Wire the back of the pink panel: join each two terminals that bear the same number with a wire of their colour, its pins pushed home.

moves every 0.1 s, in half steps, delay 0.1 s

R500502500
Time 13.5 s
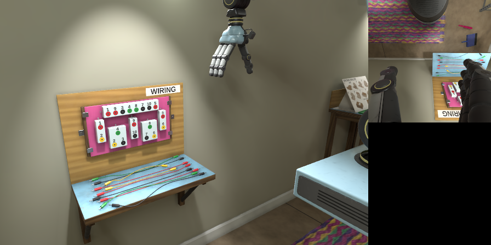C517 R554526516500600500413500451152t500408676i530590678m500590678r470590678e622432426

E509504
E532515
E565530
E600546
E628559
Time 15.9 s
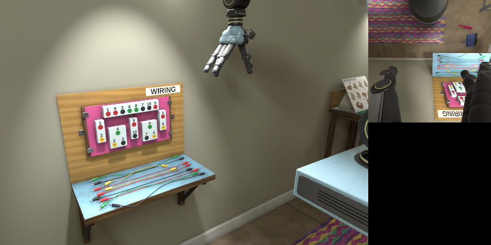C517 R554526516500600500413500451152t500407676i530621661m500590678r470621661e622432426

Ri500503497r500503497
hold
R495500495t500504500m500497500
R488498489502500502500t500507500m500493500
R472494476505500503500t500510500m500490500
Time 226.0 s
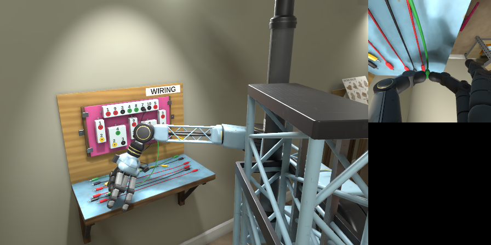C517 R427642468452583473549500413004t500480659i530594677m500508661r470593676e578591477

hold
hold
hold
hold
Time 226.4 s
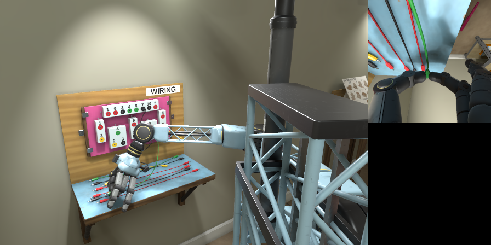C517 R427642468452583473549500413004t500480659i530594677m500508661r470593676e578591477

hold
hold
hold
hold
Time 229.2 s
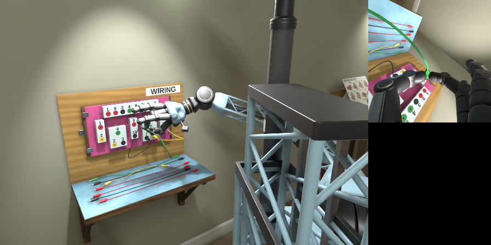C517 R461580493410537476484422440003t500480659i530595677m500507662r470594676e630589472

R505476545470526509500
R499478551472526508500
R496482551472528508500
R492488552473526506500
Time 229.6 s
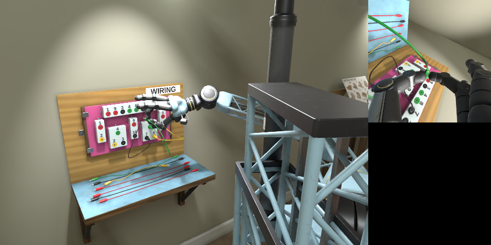C517 R462574503405528487479410461003t500480659i530595677m500507662r470594676e634586471

R485494553476524506500
R479496556480518505500e464480509
R478496552486514505500e454488513
R478500546491510503500e454494513
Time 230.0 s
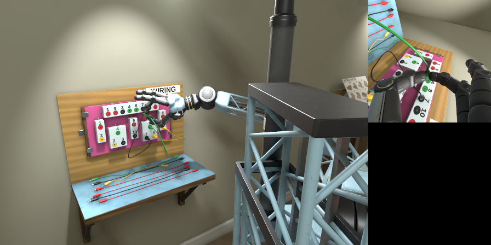C517 R459572514403523498478404481003t500480659i530595677m500507662r470594676e632581471

R479498536
R485502525
R492502518t500514491i500498500m500477484r500499501
Rt500511493i500497501m500482488r500496502
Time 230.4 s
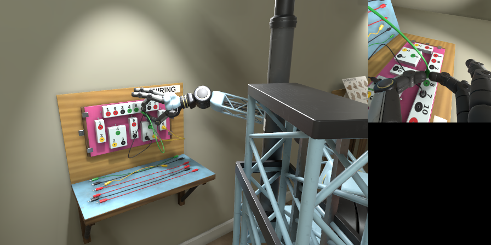C517 R454572523402522501478403486003t500480659i530595677m500507662r470594676e626582473

R501500501500502500500t500509495m500486491r500497501
Ri500500499r500499500
Ri500501499r500502499
hold
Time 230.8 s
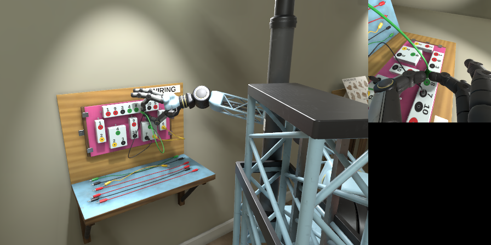C517 R454572524402522502478403486003t500480659i530592677m500507662r470591678e625581473

hold
R500500506
R495500513
R490502521
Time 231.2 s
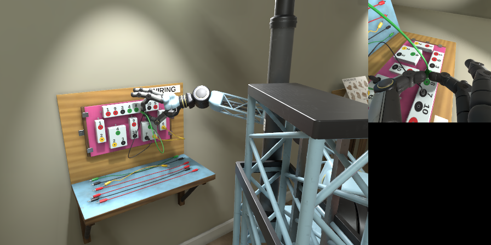C517 R453572525402522502478403486003t500480659i530593677m500507662r470593677e625581473

R490502524500502500500
R491502522
R492500518
R491502514
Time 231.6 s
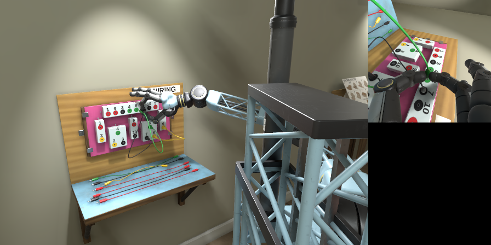C517 R451572529403522503478403486003t500480659i530593677m500507662r470593677e621582474

R488502511
R490500510
R490502510
R494502508t500512494i500502500m500482489r500501499
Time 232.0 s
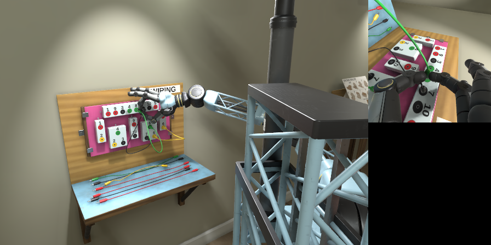C517 R449572531403522503478403487004t500480659i530593677m500507662r470593677e618582475

R496502507t500513493m500480487
R498500504t500510495i500500501m500485491
R498502504t500512494i500499500m500482489
R501502504t500513493m500480487
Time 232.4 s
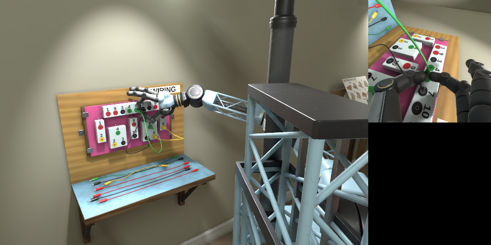C517 R447572532403522503478403486003t500481659i530594677m500507662r470594676e616583475

R501502504t500515491m500477484
R500500506t500516490i500501500m500475482
Rt500518489i500501500m500473480
R500502506m500472479
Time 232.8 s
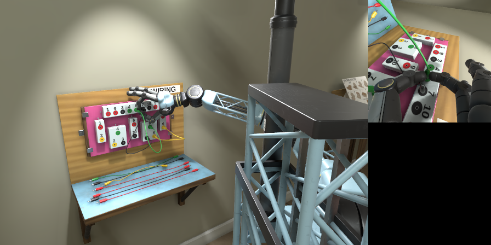C517 R447572533403522503478403486003t500481659i530594676m500508662r470594676e615583475

R500502506
R498502507t500519488
hold
R501502507
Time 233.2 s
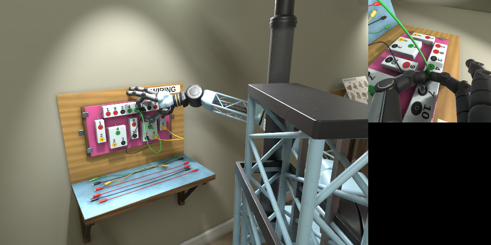C517 R447572534403522503478403486003t500481659i530595676m500507662r470594676e614583476

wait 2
R501502504
hold
Rt500518489r500501500
Rt500514491i500508496m500480485r500508496
Rt500506496i500519490m500497494r500517491
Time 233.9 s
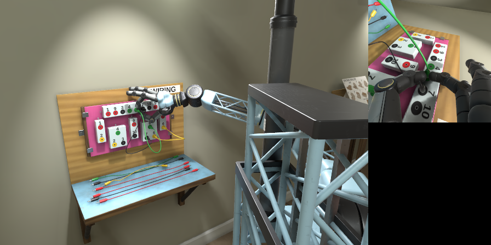C517 R447572534403522503478403486003t500481659i530595676m500507662r470595676e614583476

Rt500500499i500522486m500509498r500522487
Rt500499499i500520486m500511499r500517489
Rt500498499i500511490m500511500r500514490
Rt500498499i500510491m500505500r500509492
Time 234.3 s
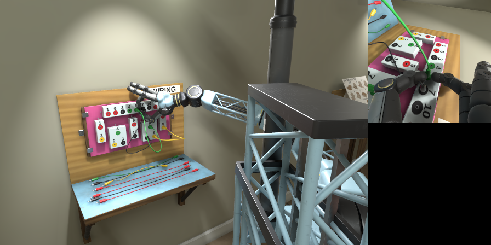C517 R446572535403522503478403486011t500481658i530617664m500516660r470617663e614583476

Ri500505496m500501500
Rt500499500i500505496
R504502493i500505496r500505496
R505504487r500505496
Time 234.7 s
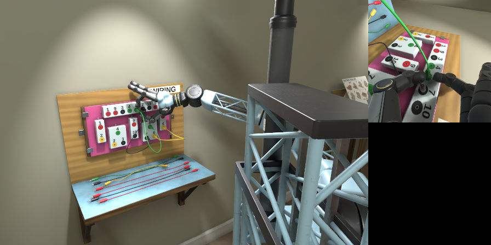C517 R446572534403522503478403486016t500479657i530622659m500518660r470620661e614583476

R505506479
R506508478
R505508479
R503508483t500501500
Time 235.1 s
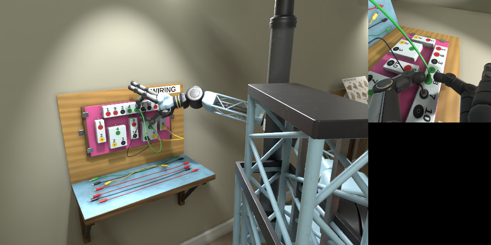C517 R447573531403522503478403486016t500479658i530624657m500518660r470625657e616582475

hold
R504502496
hold
hold
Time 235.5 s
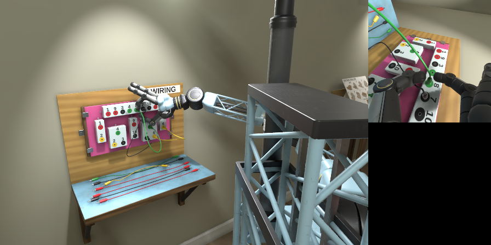C517 R447574529403522503478403486015t500480657i530625657m500518660r470625657e618582475

hold
hold
R501500499
hold
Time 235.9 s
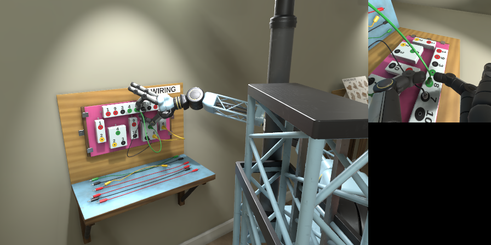C517 R447574529403522503478403486015t500480657i530625657m500518660r470625657e618582475

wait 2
R503500497t500504500m500496500
Rm500495500
Rt500504500m500495500
R501500501t500504500m500495500
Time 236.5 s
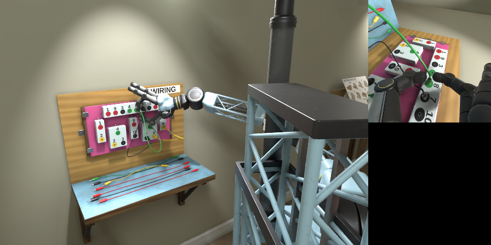C517 R447574529403522503478403486010t500482658i530625657m500516660r470625657e618582475

R498500504m500495500
R496500507t500503500m500495500
R494502508t500504500m500498500
R493502510t500504498i500498502m500492496r500498501e472508505
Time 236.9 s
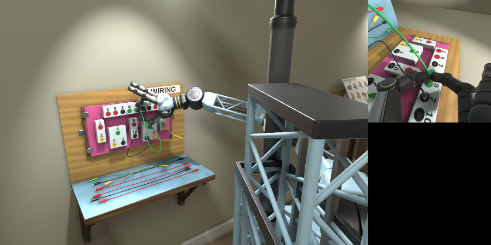C517 R447574529403522503478403486002t500485658i530625657m500511660r470625657e617582475

R490502510t500510494i500495505m500483489r500495504
R491502511t500515491i500493506m500475483r500493506
R491504511t500514491i500492507r500492506
Ri500492506r500492506
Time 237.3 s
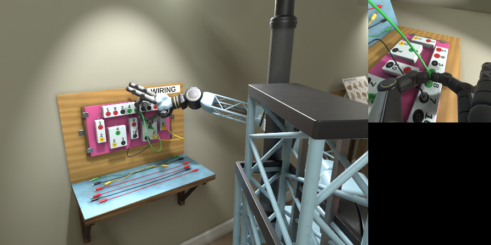C517 R445574531403522503478403486000t500487657i530620661m500510659r470621660e614583476

Ri500492506r500492506
R500502508i500493505r500492505
Rr500492505
Rr500492505
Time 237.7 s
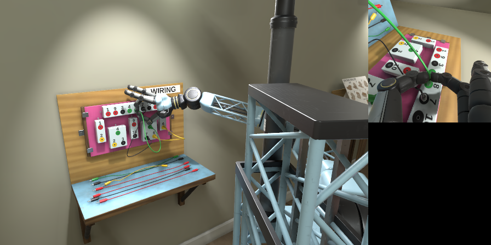C517 R445574531403522503478403486000t500487656i530608670m500510659r470611668e614583476

Ri500501499r500492505
Rr500492505
R498498513
R498494518
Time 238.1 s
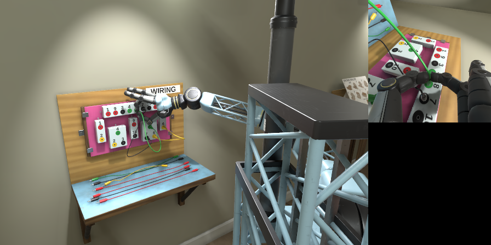C517 R445574531403522503478403486000t500487656i530604673m500510659r470601674e614583476

R495492518
R493492515
R488496514
R487500512
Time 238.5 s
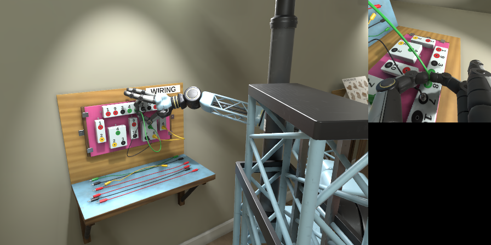C517 R444574531403522503478403487000t500486655i530603673m500508658r470598675e614583476

R490506512
R493512515
R497514517
R502512520
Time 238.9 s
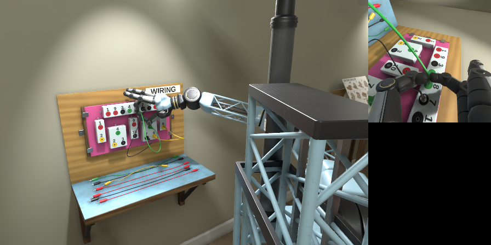C517 R444574531402522503478403487000t500486654i530603673m500509657r470598676e614583476

R504508521
R504504521
R502502517
R500500511499500501500
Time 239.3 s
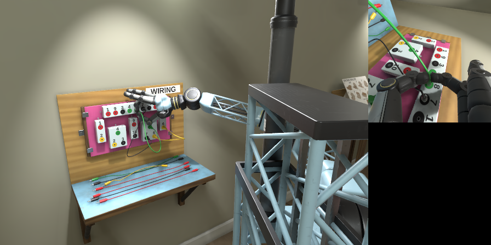C517 R444575531402522503478403486000t500487655i530603673m500510658r470598676e614583476

R501500510
R501500510
R500500508
hold
Rt500513494m500477486
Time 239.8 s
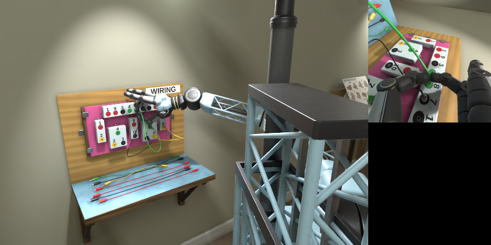C517 R444574531402521503478403487000t500487655i530603673m500509658r470598676e614583476

Rt500509496i500510493m500483490r500505497
R503500509t500499500i500517488m500496497r500514492
R507500504t500491502i500515490m500509501r500523484
R514500500t500490503i500517486m500512502r500520486
R527502494t500490503i500510491m500512502r500514489
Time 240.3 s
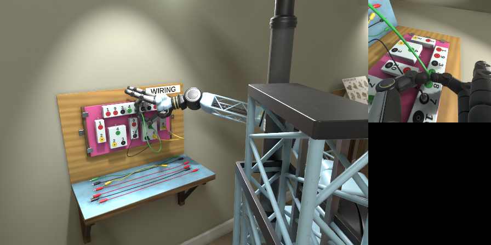C517 R445574531402521503478403487003t500484656i530615666m500511658r470611668e615583476

R540502481t500495501m500507501
R549504476t500498500m500502500
R556508477m500499500
R547510480e531506492
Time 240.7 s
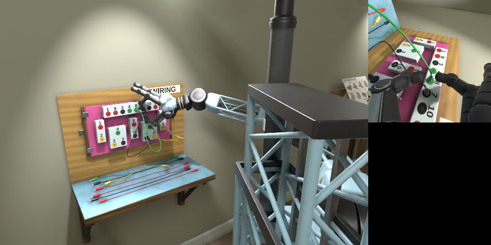C517 R451574528402521504478403487022t500476658i530624657m500522660r470624657e622583474

R536508485t500501500e520506495
R519506491e499504501
hold
hold
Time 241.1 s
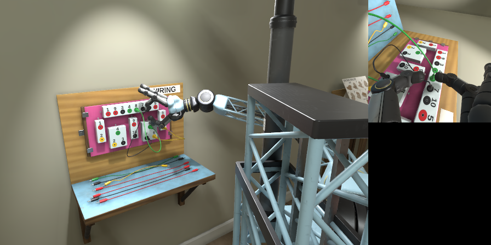C517 R459576525402521503478403487021t500477657i530625657m500521660r470625657e630585472

hold
hold
R499500499 B500500498
R494500494 B500500495
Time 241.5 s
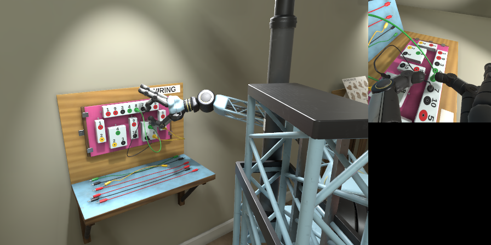C517 R459576525402522503478403487020t500477657i530625657m500521660r470625657e630585472

R492500491500498500500 B500500491
R490500490 B500500487
R485502487500496500500 B500500483
R477500483500496500500 B500500480
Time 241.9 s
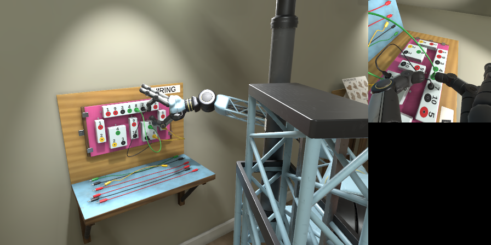C517 R460576526402522504478403487020t500477657i530625657m500521660r470625657e631585471

R470502479500494500500 B500500478
R464500474500494500500 B500500477
R459502471500492500500 B500500478
R454500467500492500500 B500500479
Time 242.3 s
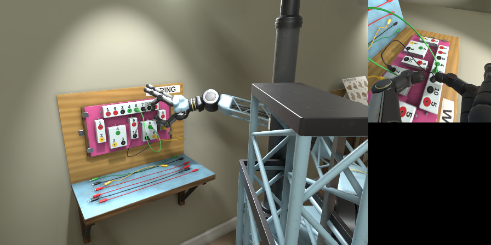C517 R465576529403522506477403488020t500477657i530625657m500521660r470625657e634584469

R452500467500492500500 B500500480
R456500468502492501500 B500500482
R460500473502494501500 B500500485
R464502474500494500500e455506515 B500500490
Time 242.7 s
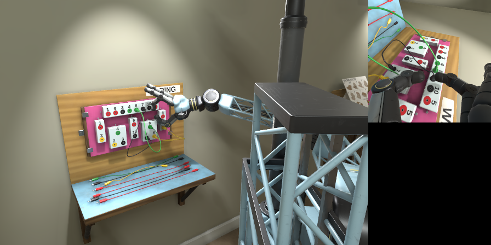C517 R465576529403522506477403487020t500477657i530625657m500521660r470625657e633584469

R468500475500494500500e459504514 B500500494
R475502481
R479500484500496500500
R484500488
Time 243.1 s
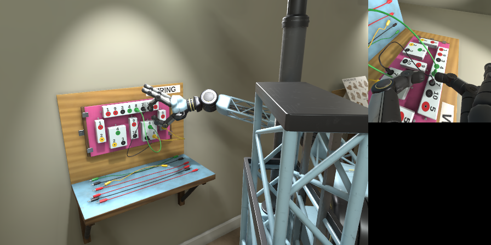C517 R462576527403522505478403487020t500477657i530625657m500521660r470625657e631585469

R492500494
R498500496
hold
hold
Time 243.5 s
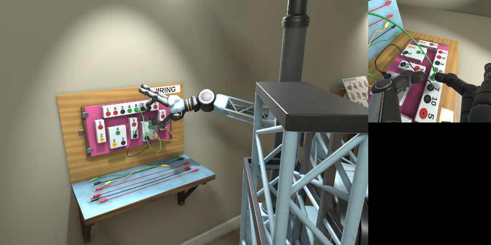C517 R459576525403522504478403487020t500477657i530625657m500521660r470625657e629584470

hold
hold
Re481516505
Re477534507
Re473544509
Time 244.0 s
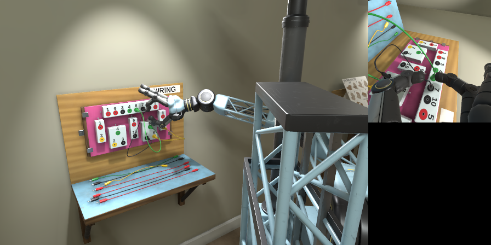C517 R459576525403522504478403487020t500477657i530625657m500521660r470625657e629585470

Re472542511
hold
hold
hold
